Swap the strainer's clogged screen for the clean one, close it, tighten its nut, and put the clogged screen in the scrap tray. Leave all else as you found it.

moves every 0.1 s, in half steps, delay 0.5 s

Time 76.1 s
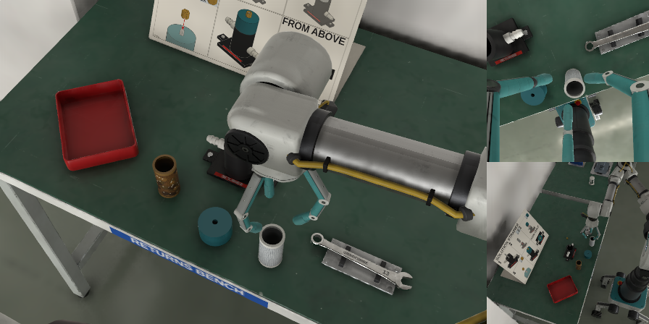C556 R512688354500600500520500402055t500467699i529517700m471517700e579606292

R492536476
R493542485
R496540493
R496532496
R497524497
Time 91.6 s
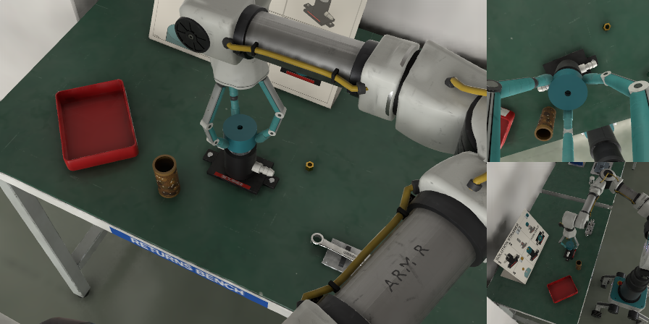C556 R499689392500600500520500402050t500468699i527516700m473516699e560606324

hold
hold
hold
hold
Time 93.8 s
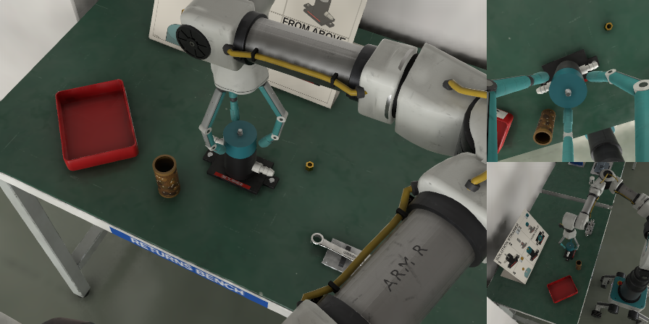C556 R499690392500600500520500402064t500461699i534519700m467519699e560607324

R610560501499520499500
R588576501499518499500
R558580500500514497500e517542486
R534578499501510499500e511538491
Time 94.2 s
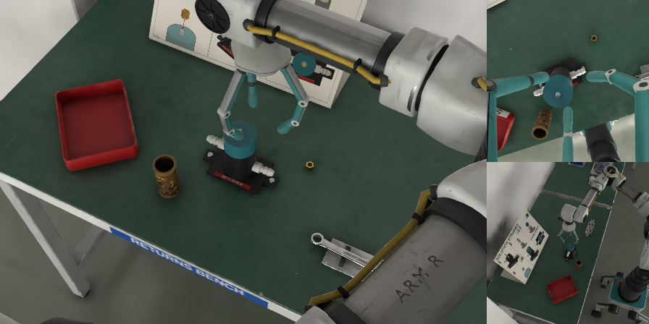C556 R509681392499600500517500401064t500461699i534519700m467519699e563603319

R517568500e507532496
R507556498
R501538499
hold
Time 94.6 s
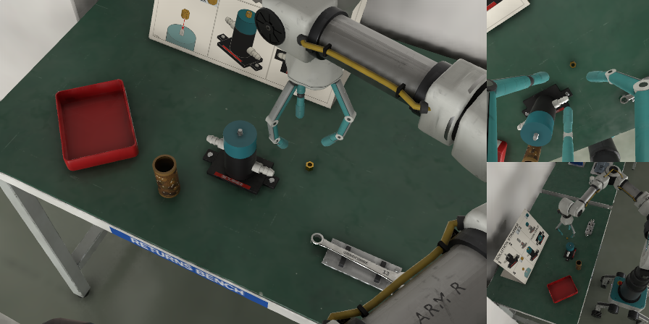C556 R526691393499600499506499400064t500461699i534519700m467519699e569608312

hold
hold
hold
R497506500500490500500t500505501i495497500m504497501
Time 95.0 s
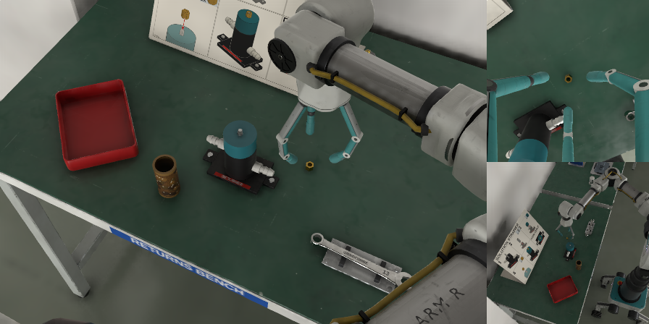C556 R530702393499600500503500400064t500461699i534519700m467519699e571614311

R497514500500478500500t500510501i490494500m509494501
R497518500500466500500t500512500i489494500m510494500
R497516500500460500500t500513500i489494500m511494500
R499514499500458500500t500504499i496498499m505497499
R499512499500460500500t500508498i490495497m511494497
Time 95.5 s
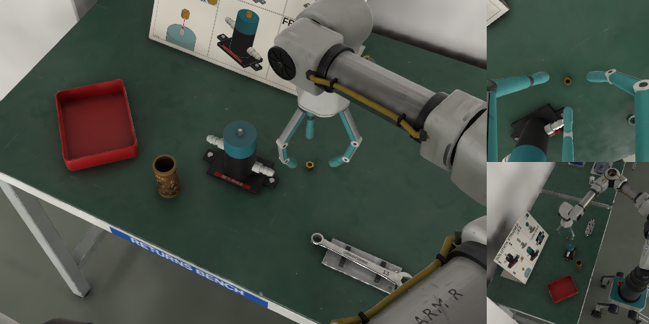C556 R530704393500600500503500400064t500461699i534519700m467519699e571615311

R499518499500466500500t500502500i498499500m503499500
R499524499501472499500t500505499i495497499m505497499e497506506
R497526500t500499501i502501501m498501501e497510506
R497522500i501500501m498501501
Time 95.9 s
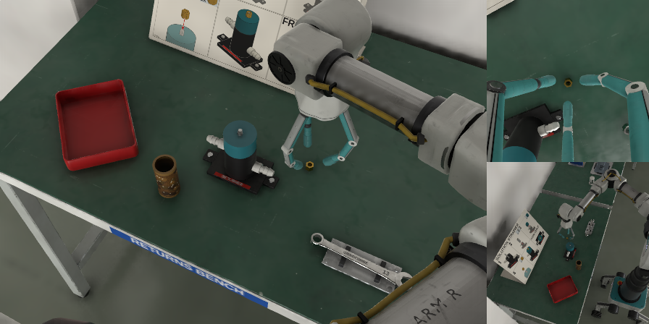C556 R530707393499600500521500402035t500476700i521512700m479512700e571617312

R496514499500496500500i502501501
hold
hold
hold
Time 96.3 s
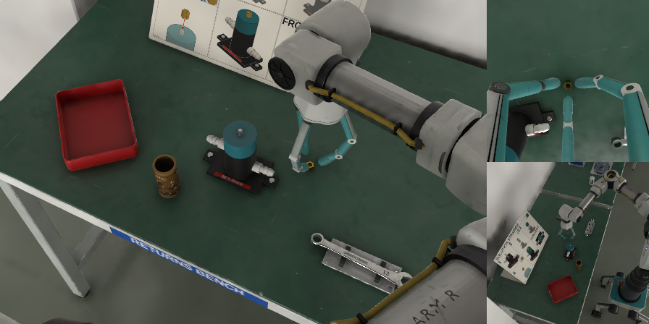C556 R530710393499600500538500407026t500480699i516510699m484509699e571619312

Rt500502500i498499500m503498500
Rt500504500i496498500m505497500
Rt500504500
Rt500504500i496498500m505497500
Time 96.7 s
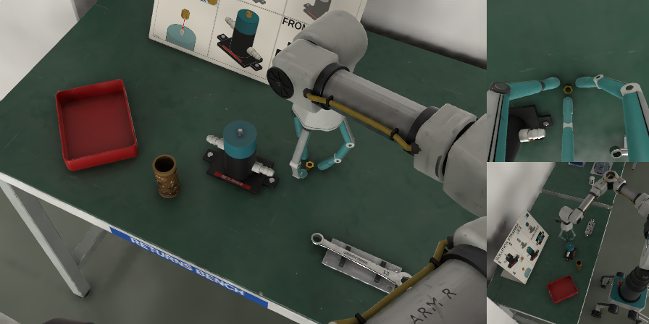C556 R530713393500600500542500409028t500479699i517510699m482510700e570620312

Rt500504500i496498500m505497500
Rt500504500i496498500m505497500
Rt500504500i496498500m505497500
Rt500504500i496497500m505497499
Rt500502499i497498499m504498498
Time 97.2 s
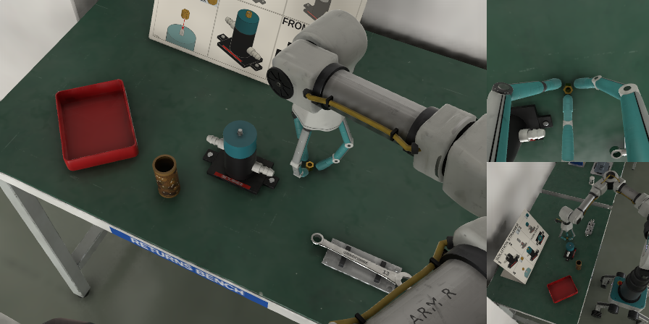C556 R530714393499600500542500409020t500483699i514508699m487508700e570620312

Rt500506498i492495497m509495496
Rt500510496i487492494m514492494
Ri486492494m514492494
R499494499t500510496
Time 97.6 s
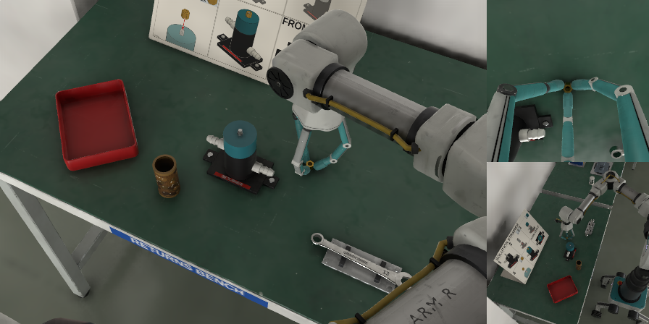C556 R530713393500600500542500409011t500487700i511506700m491505700e570620312

R499482499
R497466500
R496442499t500509497
R490420499
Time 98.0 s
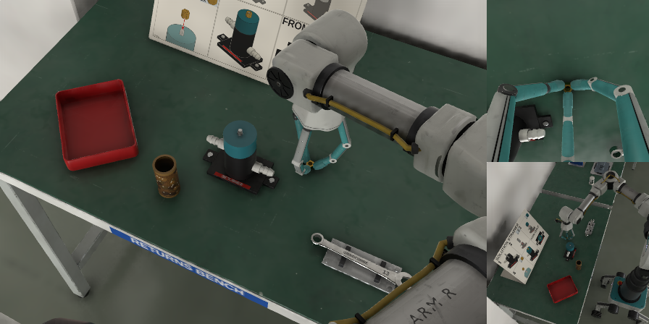C556 R530713393500600500542500409008t500488699i510505699m493504700e570620312

R480398498e496450499
R467384499
R446382498
R429388499
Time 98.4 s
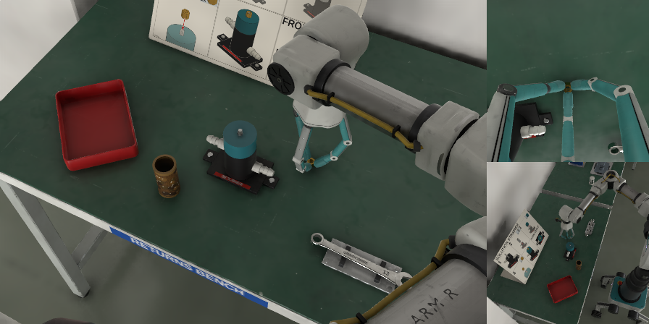C556 R530711393500600500542500409008t500489698i510506699m493504700e571619312

R411406498e471448527
R400424498
R397448498
R402470498
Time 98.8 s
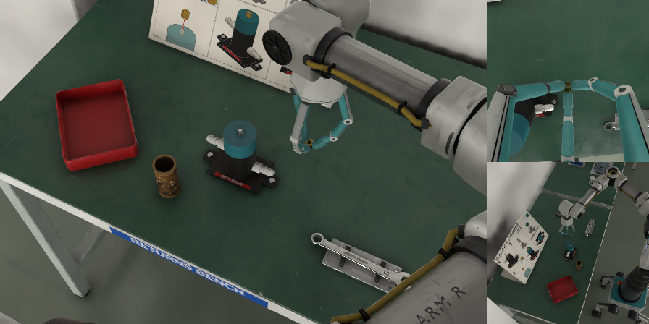C556 R527695393500600500542501409008t500489698i510506699m493504700e570612312

R416492497
R433508497i486493494
R458520498
R479524499
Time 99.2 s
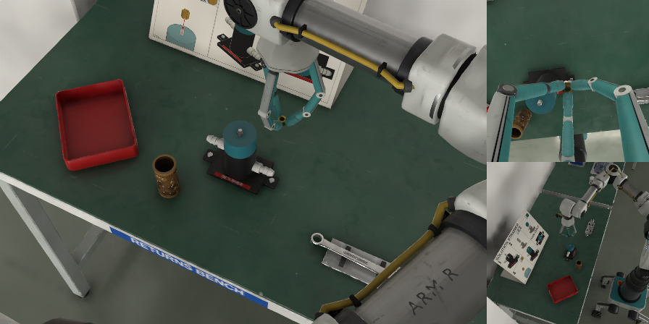C556 R513680392500600500542501409008t500489698i510506699m493504700e566603316

R492518500
hold
hold
hold
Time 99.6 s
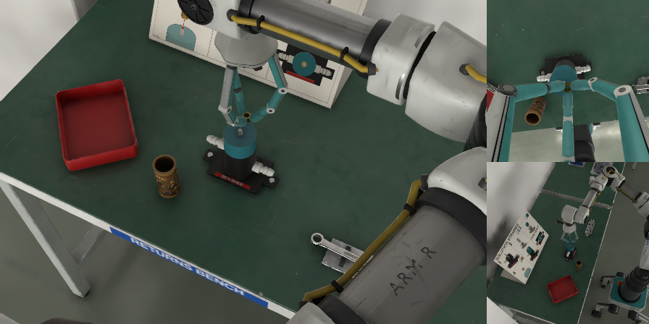C556 R500679392500600500542500409008t500489698i510506699m492504700e560600322

R497502497
R496504496
R496508496
R496508496e500500500
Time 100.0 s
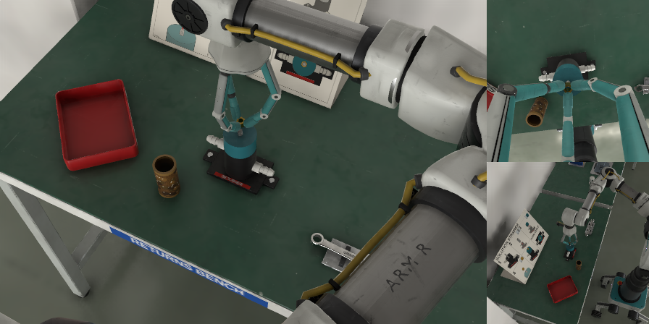C556 R499682392500600500542500409008t500489698i509506699m492504700e559602323

R496510499
R496510499
R496510499
R499508499500508500500
R499506499500544500500
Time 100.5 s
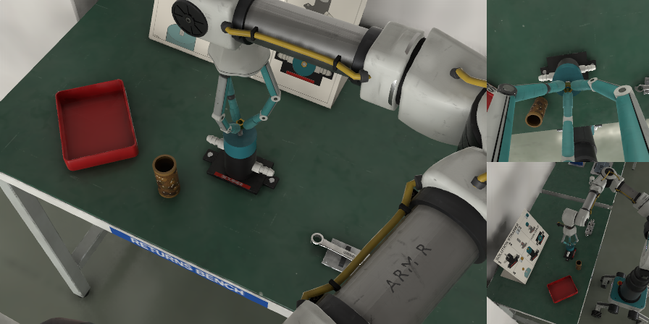C556 R499682392500600500542500409008t500489698i509506699m492504700e560603323

R497504500500586500500e500490497
R496500502500620500500
R496498502500634500500
R499498501500638500500e494484500
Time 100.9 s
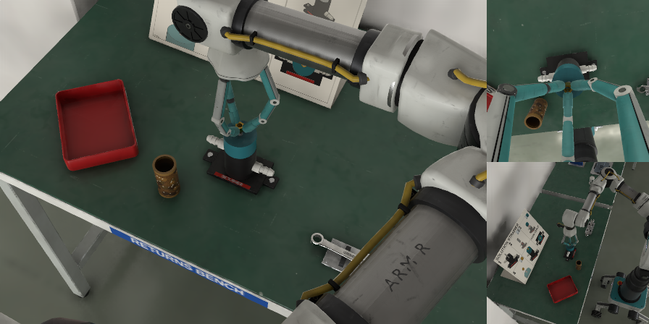C556 R498684392500600500542500409008t500489698i509506699m492504700e560603323

R499498501500638500500
R499498501500638500500
R499498501500640500500e494480500
R500498500500640500500
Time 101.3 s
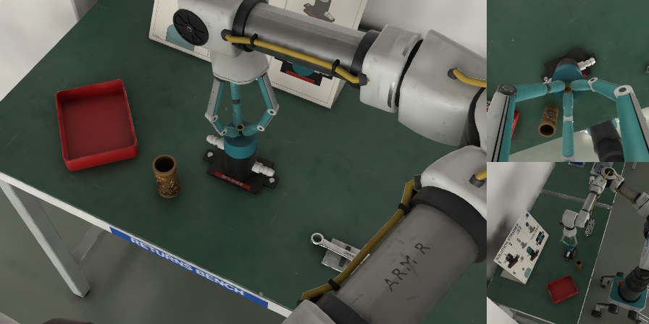C556 R498685392499600500506500400008t500489698i510506699m493505699e559602323

R499498499500640500500
R499500499500638500500e494480497
R499498499500638500500
R499498499500640500500t500508498i485493494m513491494e490474499
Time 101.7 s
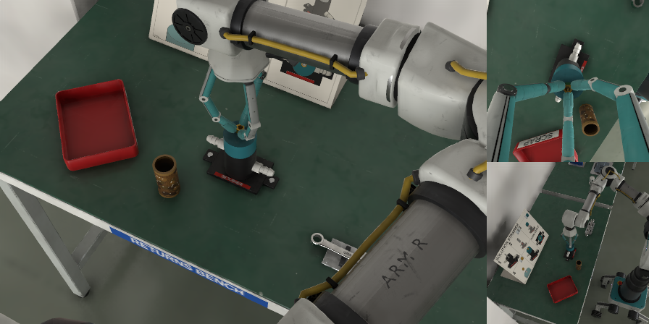C556 R498685392499600500434500425008t500489698i510506699m493505699e558599323

R499498499500640500500
R500498497500640500500e489470497
R499498496500640500500
R499498496500640500500
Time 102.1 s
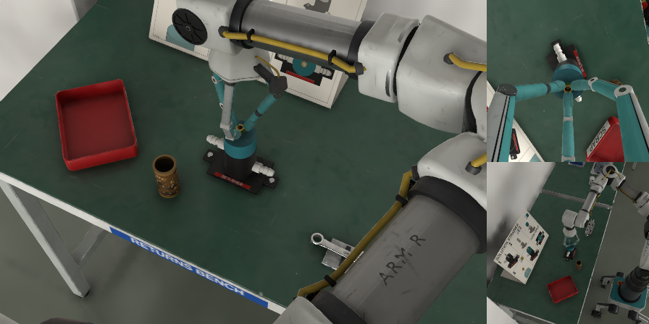C556 R499685392499600500400499503008t500489698i510506699m493505700e557595323

R497500497500640500500e487474499
R497498497500638500500
R497498497500638500500e482466499
R497498497500638500500
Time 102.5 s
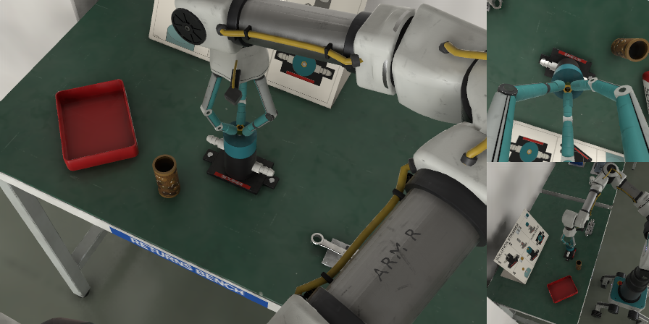C556 R499685392500600500425500566008t500488699i509506699m492504700e556591323

R497498497500640500500e480466498
R496498496500640500500
R494498497500640500500i487491494m515491493e476466499
R494498497500640500500
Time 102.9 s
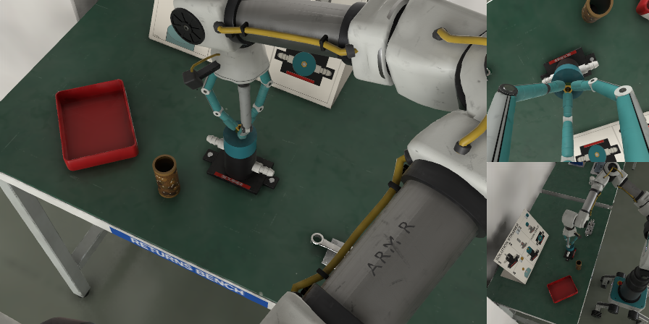C556 R499685392500600500494500600008t500489699i509506699m492504700e553586323

R496498499501638499500e470460499
R496498499501638499500
R496498499501632499500e465458499
R494498500501596501500i485493494m513491494
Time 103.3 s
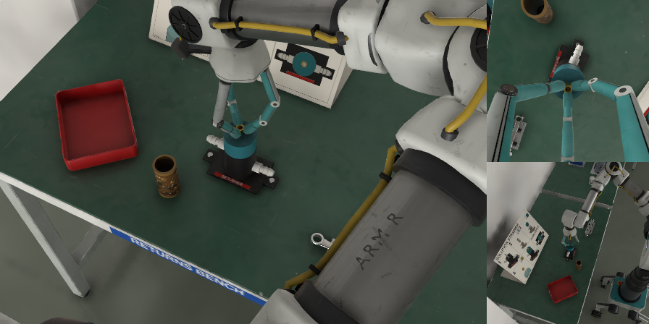C556 R499685392500600500566500575008t500489699i509506699m492504700e550581322

R496498499501554501500
hold
R497498500
hold
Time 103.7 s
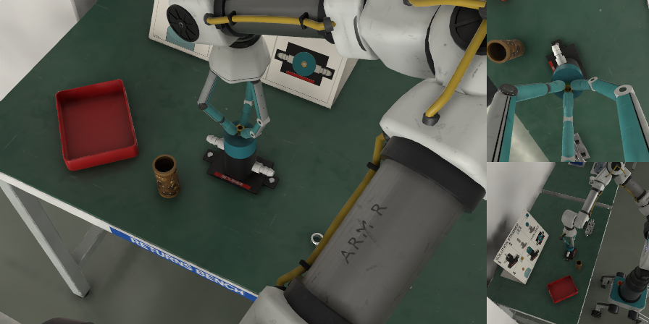C556 R499685391500600499600500507008t500489699i510506699m493505699e545574322

hold
R497498500499496499500t500504498i493496497m507495497
R496498499499490499500t500501500i500500501m501500500
R496498499500472500500t500499500i501501500m499501500
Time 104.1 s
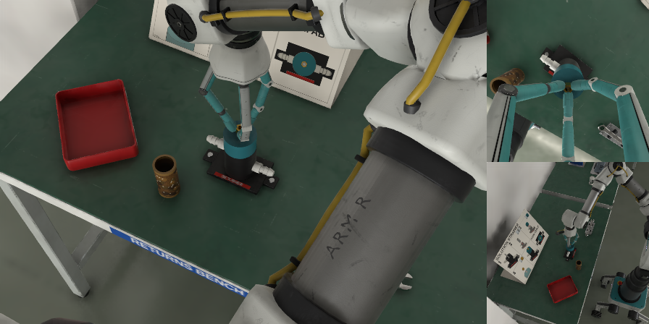C556 R499685391500600500594500465008t500489699i510506699m493505699e542570322

R496498499500448500500t500498500i501501500m499501500
R497498500500414500500t500497500i502500499m498500499
R497498500500384500500t500497500i502500500m498501500e530536501
R497500500500364500500i503501500m498501500
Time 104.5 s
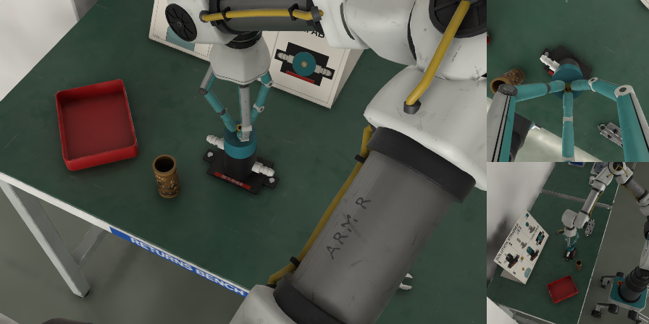C556 R499685391500600500594500466009t500488699i510506699m492505699e542570322

R499498499500356500500
R499498499500354500500i500500499e533544501
R497498500500352500500i499500500m499501500
R497498500500352500500t500499500m497502500e524538501
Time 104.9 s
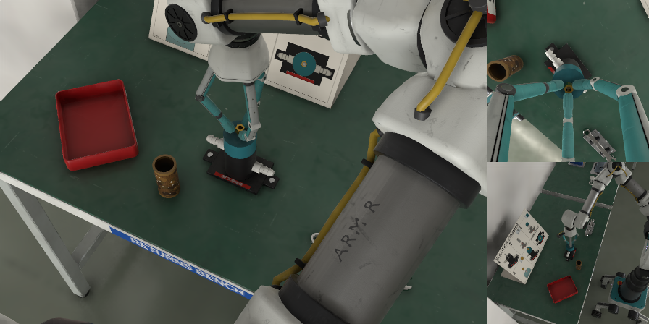C556 R499685391500600499600500497014t500486699i512508699m490506699e544573322

R497498500500352500500i501500501
R497498500500352500500m498501500e521538501
R499498499500352500500
R497498497500352500500e517532500
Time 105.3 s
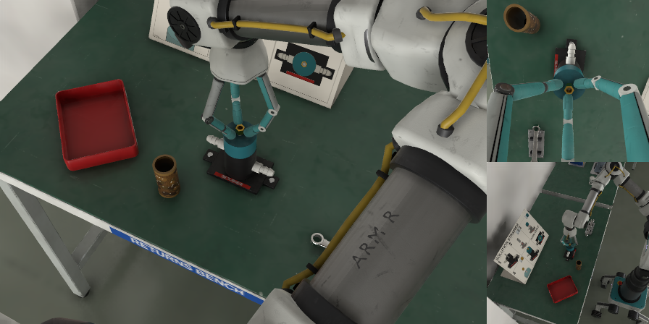C556 R499685392500600500571500570017t500485699i514508699m488507700e549580322

R497498500500352500500
R499498499501352499500
R497496500501352499500e514530500
R499498499500352497500
